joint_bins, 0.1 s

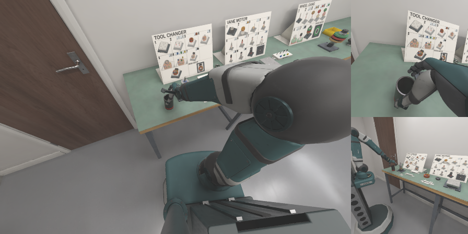R joints -17 -2 140 -3 40, 473 158 952, 11 44 -89, 97 -25 0, 79, tips 15 0 125, 24 94 126, 6 94 126. Torso joints 546. Base. Camera 8 166 1483, 52 -5 -85, -10 -99 0

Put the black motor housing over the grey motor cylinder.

128 129 128 127 128 212 128 128 128 128 128 128 128 128 128 128 128 128 128
